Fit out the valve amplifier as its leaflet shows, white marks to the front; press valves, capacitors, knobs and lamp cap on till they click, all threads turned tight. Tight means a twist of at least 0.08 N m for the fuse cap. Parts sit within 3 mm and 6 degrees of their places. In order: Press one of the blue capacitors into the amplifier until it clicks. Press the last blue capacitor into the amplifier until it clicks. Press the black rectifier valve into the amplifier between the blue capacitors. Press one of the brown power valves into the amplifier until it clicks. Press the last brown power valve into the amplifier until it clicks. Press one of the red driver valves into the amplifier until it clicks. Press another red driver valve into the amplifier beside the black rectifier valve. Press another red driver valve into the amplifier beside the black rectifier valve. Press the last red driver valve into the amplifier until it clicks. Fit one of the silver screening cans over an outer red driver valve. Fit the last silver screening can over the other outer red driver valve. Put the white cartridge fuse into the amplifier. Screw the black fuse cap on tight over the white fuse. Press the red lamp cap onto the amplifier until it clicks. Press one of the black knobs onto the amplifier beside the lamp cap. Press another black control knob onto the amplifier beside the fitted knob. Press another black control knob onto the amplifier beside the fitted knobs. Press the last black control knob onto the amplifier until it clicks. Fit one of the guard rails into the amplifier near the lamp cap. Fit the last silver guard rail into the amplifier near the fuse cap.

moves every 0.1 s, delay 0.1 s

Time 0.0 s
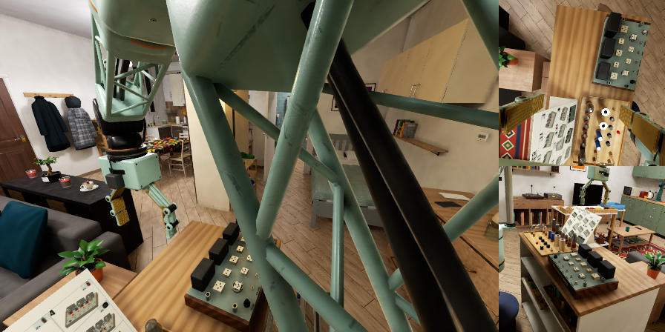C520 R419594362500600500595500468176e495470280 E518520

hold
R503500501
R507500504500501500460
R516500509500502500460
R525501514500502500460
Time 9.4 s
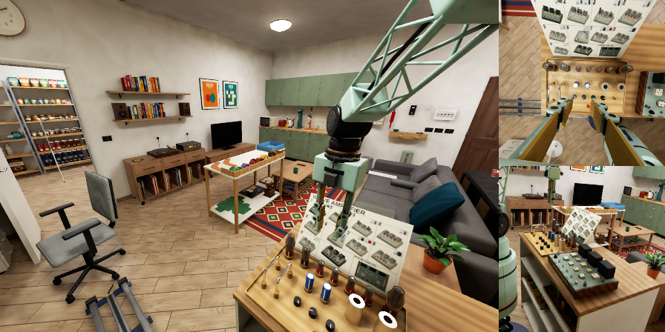C520 R563598367500600500568500427046e555456265 E518520

R500521500e500521499
R500521500e500521499
R500521500e500521500
R500517500e500520498
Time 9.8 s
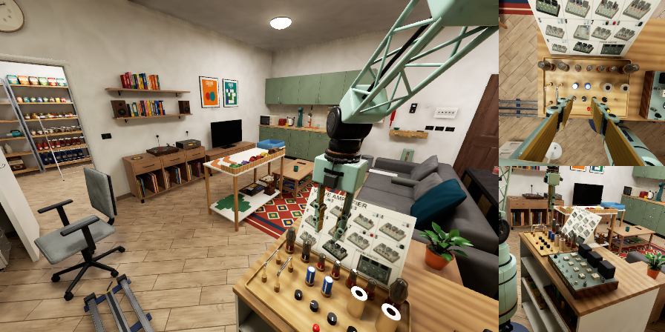C520 R563599367500600500568500427046e555455265 E518520

R500510500e500516496
hold
hold
hold
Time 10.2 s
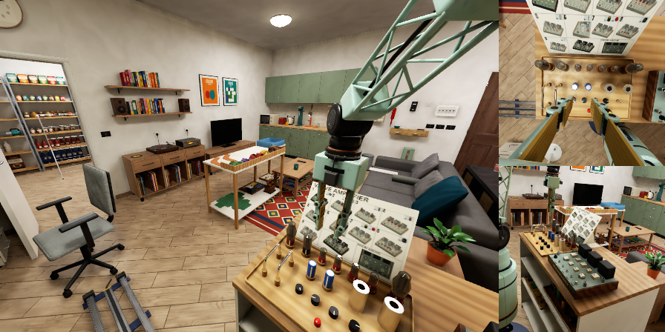C520 R563596367500600500568500427046e555454264 E518520

hold
hold
E490500
E464500
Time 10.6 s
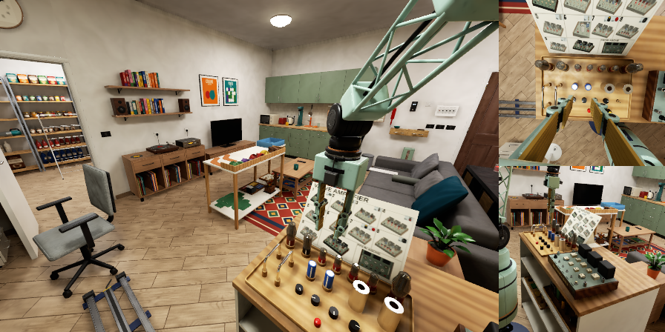C520 R562597368500600500569500428046e554455265 E518520

E431500
E403500
E391500
E399500
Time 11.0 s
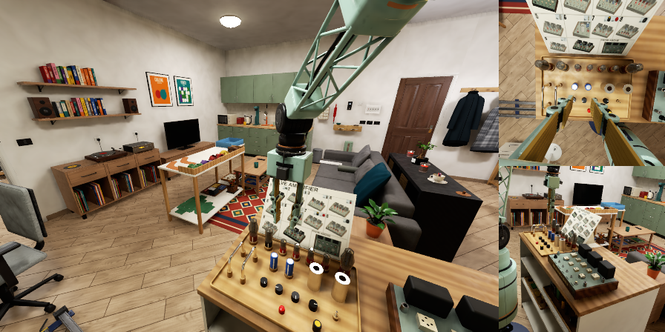C520 R520597380500600500586500449046e541455279 E501520

E427500
hold
hold
hold
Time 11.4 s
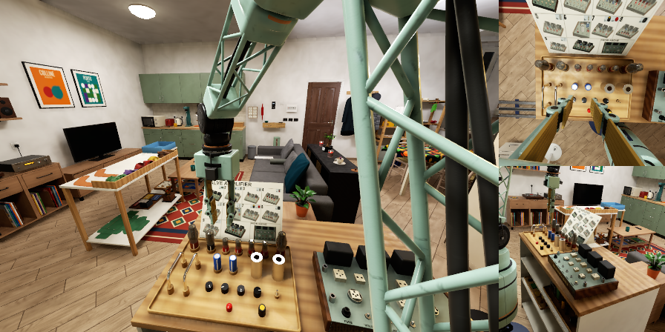C520 R472597380500600500598500478046e523455290 E484520

hold
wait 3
R502504501
R504510502500501500500
R508519504500502500500
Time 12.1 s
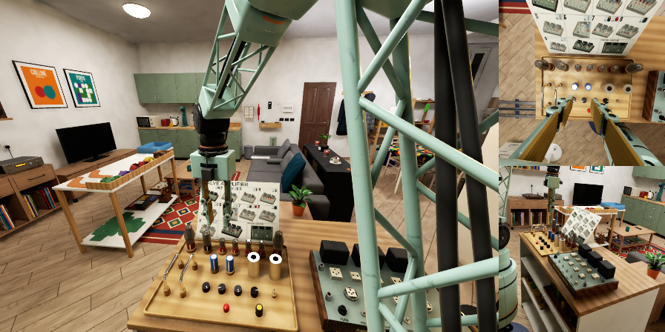C520 R472597380500600500598500479046e523455291 E483520

R511528505500503500500
R513539506501503500500
R512547506501503500500
R510551504
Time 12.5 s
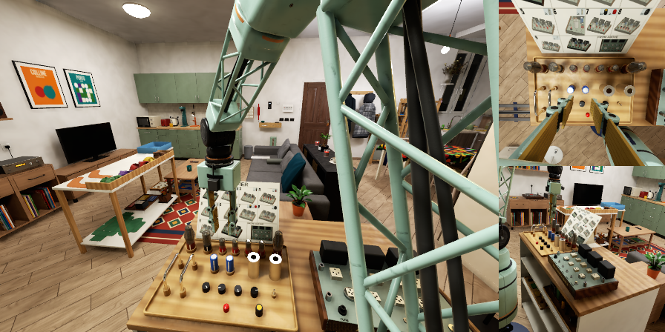C520 R476612382500600499597500475046e520458300 E483520

R508550503
R504544501
R502536501
R500524500
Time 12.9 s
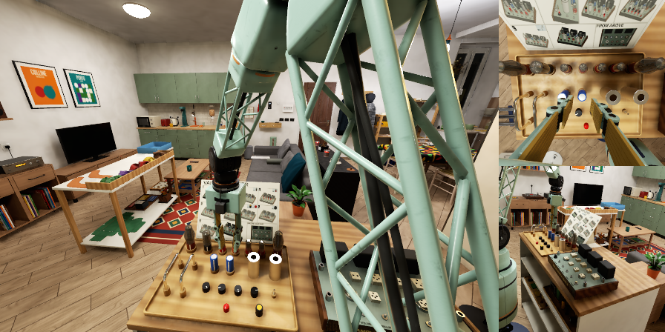C520 R479630383500600499596500474046e516462309 E483520

R500514500
R500506499
R500502500
hold
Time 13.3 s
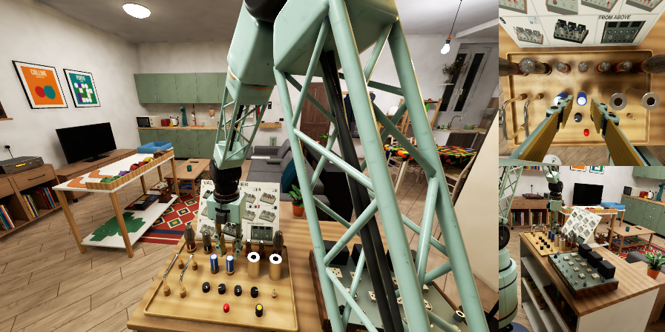C520 R479638383500600500596500474046e514464314 E483520

hold
R500505500
R500511500
R500521501
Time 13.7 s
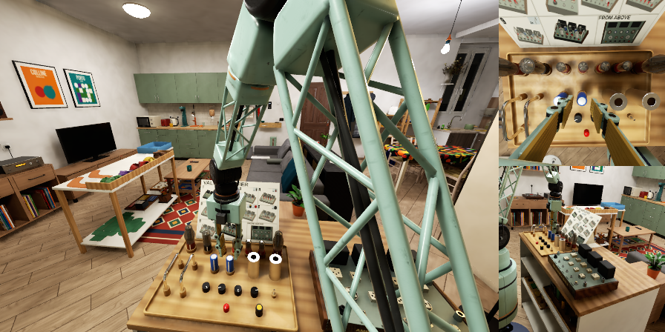C520 R479639383500600500596500474046e513465315 E483520

R500525501
R500523500
R500515500
R500506500
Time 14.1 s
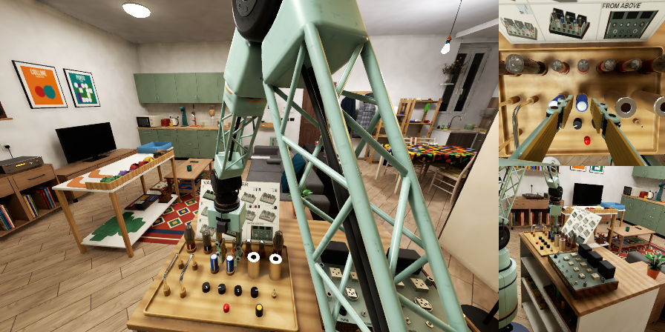C520 R479648383500600499596500474046e510468321 E483520

R500502500
hold
R500500500500500500460
R500500500500500500460
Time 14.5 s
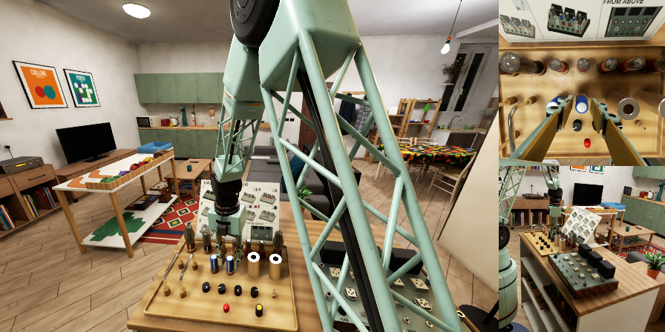C520 R479649383500600500596500474046e510468322 E483520

R500500500500500500460
R500500500500500500460
R500500500500500500468
hold
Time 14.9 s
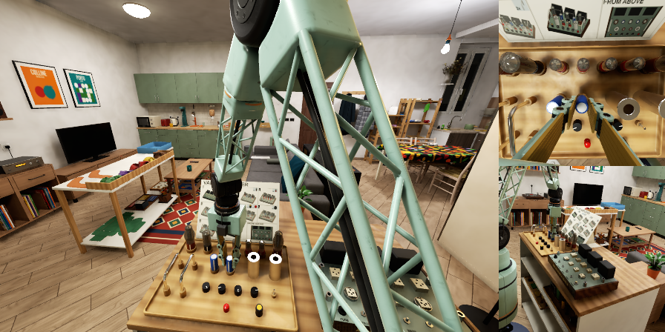C520 R479649383500600500596500474029e510468322 E483520

hold
hold
R500495500
R500488500
R500477500
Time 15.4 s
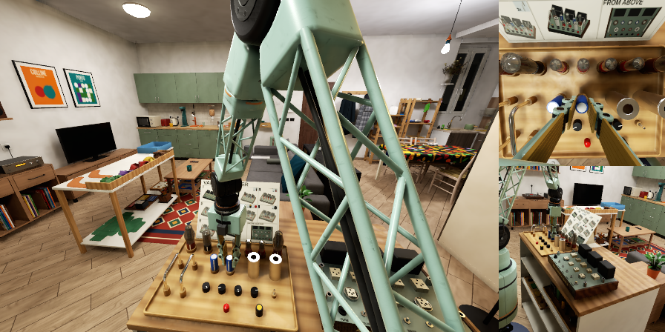C520 R479648383500600500596500474028e510468321 E483520

R500467500
R503457499
R509452498
R524458496
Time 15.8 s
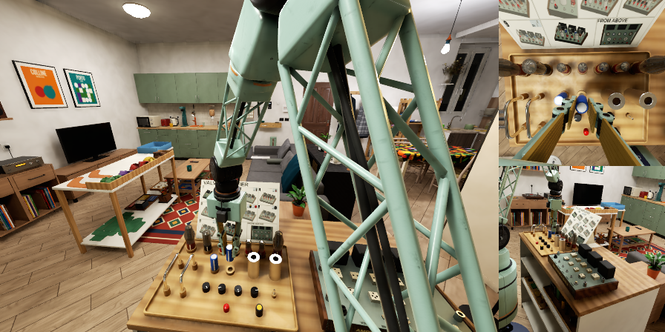C520 R481630383500600501596501474028e517461308 E483520

R539470494499499499500
R550486493
R555496492499499499500
R557502492
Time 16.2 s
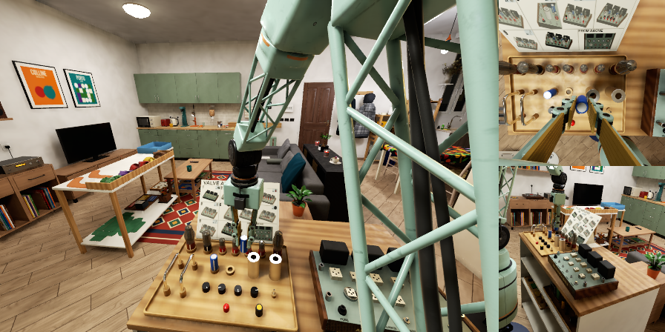C520 R497622380498600501597502475028e526457300 E483520

R557503491
R557504491500499497500
R557503491
R557503491500499496500
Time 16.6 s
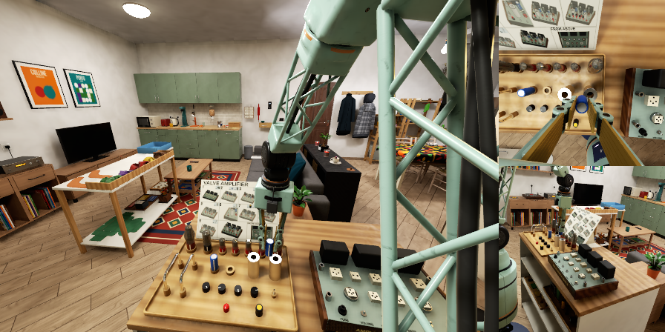C520 R521623377497600500597503476028e536455295 E483520

R557503490499499496500
R557503491
R557504491499499497500
R556504490
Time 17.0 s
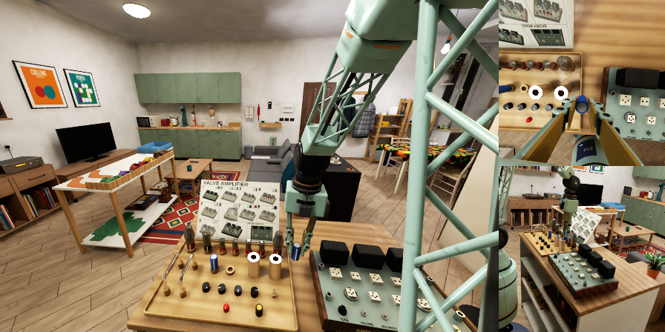C520 R547624372497600500597503478028e546453291 E483520

R557504490500499496500
R557503490
R556503491499499496500
R556503491
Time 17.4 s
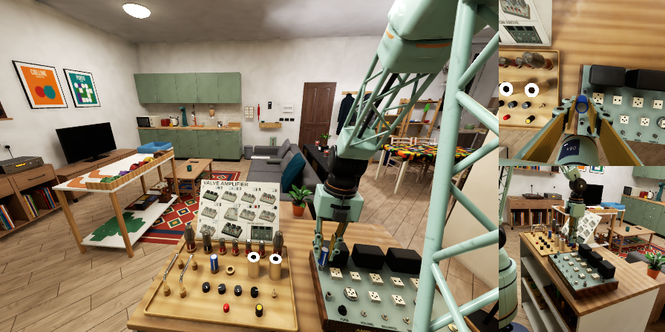C520 R568625369497600501598503479028e552453290 E483520

R557504491499499496500
R557504490
R557503491499499496500
R557503491499499497500
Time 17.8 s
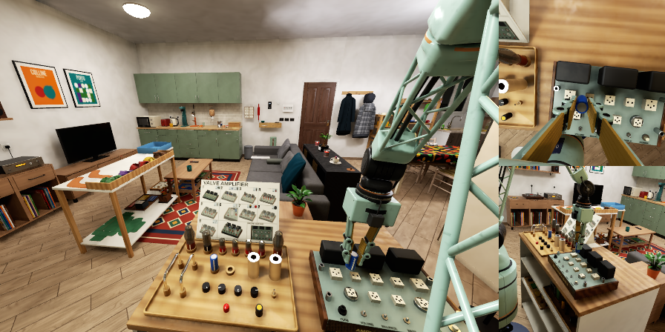C520 R594626364497600501598503481028e563454291 E483520

R557504490499499497500
R556504490499499497500
R554503491499499496500
R547504492
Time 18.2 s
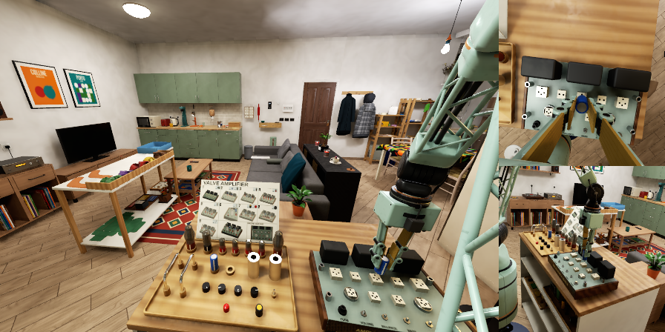C520 R617627360497600501598503483028e573457293 E483520

R538505494
R523508496499499497500
R510510498
R502508500
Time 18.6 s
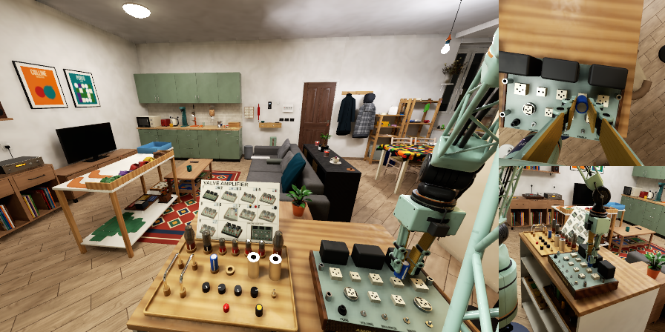C520 R628630358498600500599502484028e579458295 E483520

hold
hold
hold
R500501500
R499503500
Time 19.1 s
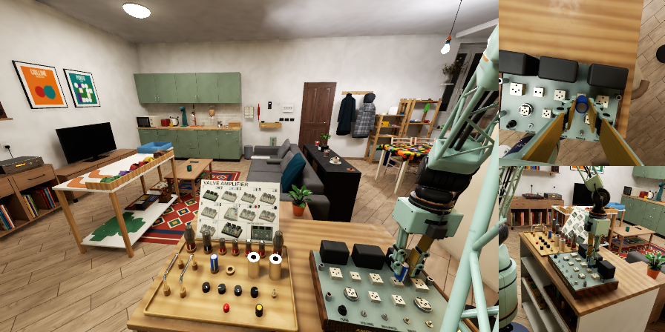C520 R628631358500600500599500484028e579459296 E483520

R498505500
R499505500
R500505500
R500505500
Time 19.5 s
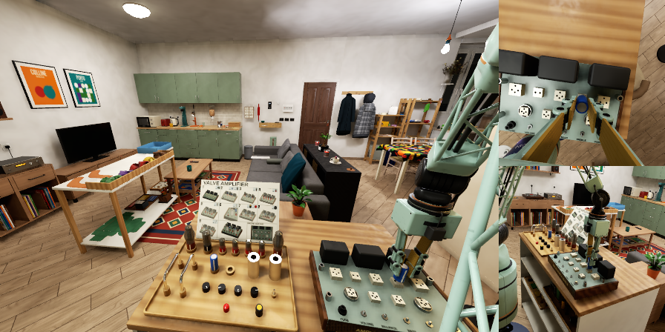C520 R628633358500600500599500484028e580459297 E483520

R500506500
R500507500
R500508500
R500509500
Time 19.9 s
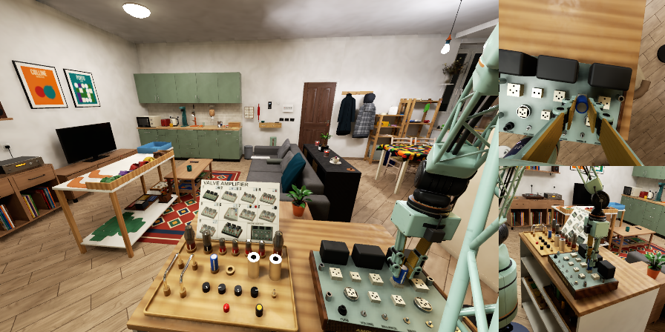C520 R628634359500600500599500484028e581460298 E483520

R500510500
R500511500
R500508500
hold
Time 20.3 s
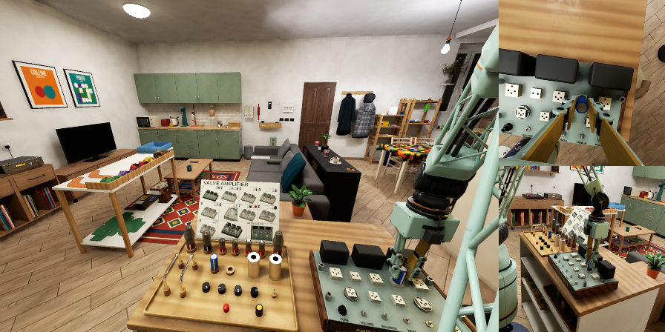C520 R628636359500600500599500484028e581460300 E483520

hold
R500505500
R500502500500500500515
hold
R500501500
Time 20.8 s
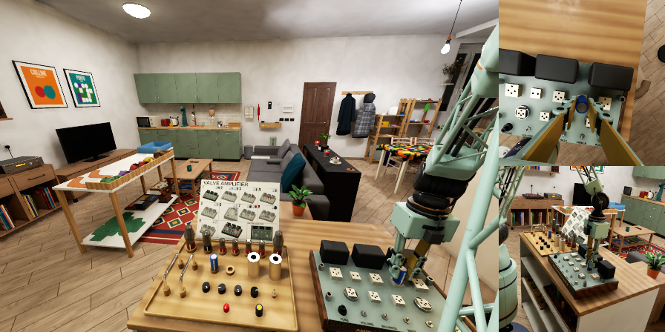C520 R628636359500600500599500484028e581460299 E483520

hold
hold
hold
hold
hold
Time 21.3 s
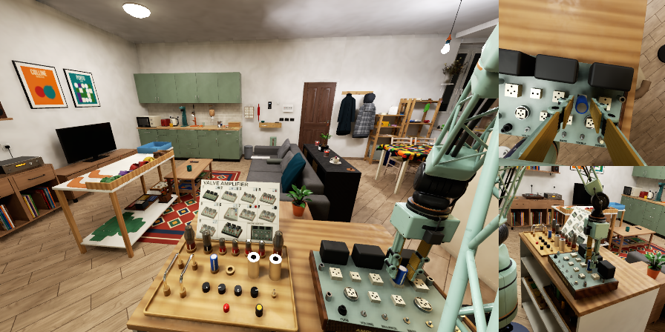C520 R628636359500600500599500484044e581460299 E483520

R500495500
R500488500
R500477500
R499468500
R492459501
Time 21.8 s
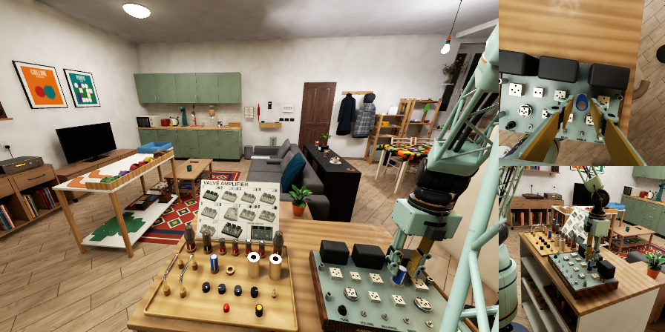C520 R628629358500600500599500484044e576457293 E483520

R482457503
R466469505499499500500
R453484507499497501503
R446499509499496501500
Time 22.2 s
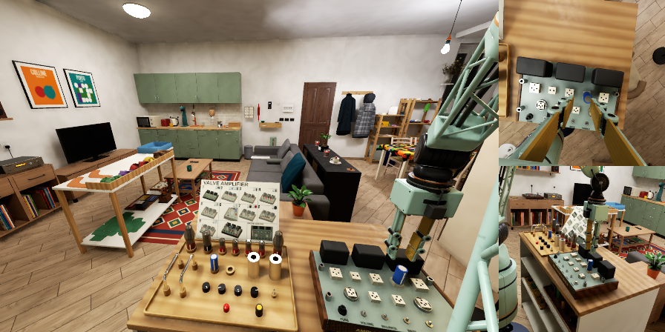C520 R617614360501600500599499484044e565453284 E483520

R445506509500497502500
R444509509500497502500
R444508508500497503500
R443508508501497503500
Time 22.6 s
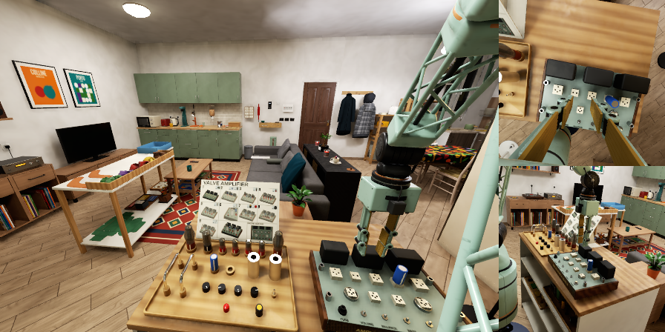C520 R594616364503600499599497489047e557452284 E483520

R444509508501497503500
R443509508501497503500
R444509509500497504500
R444509507500497504500
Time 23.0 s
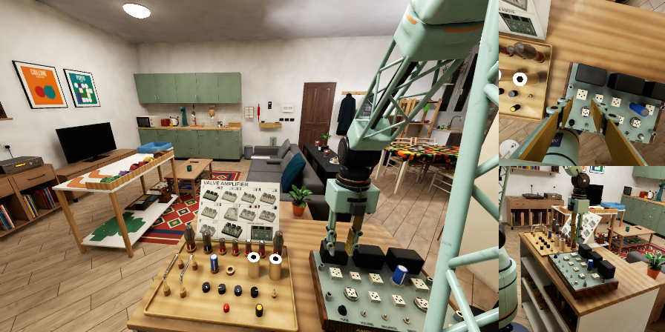C520 R574619367503600500600497493047e552452284 E483520

R444509508500497504500
R443509508501497504500
R443509508501497504500
R443509508500497504500
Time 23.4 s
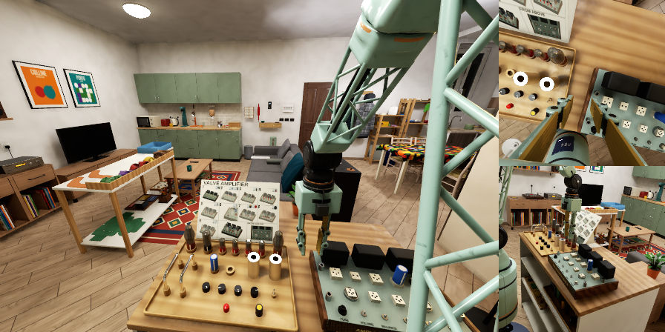C520 R550622371503600500600497497047e545453289 E483520

R444508508500497504500
R444509508500497504500
R444509508500497504500
R444509509500497503500
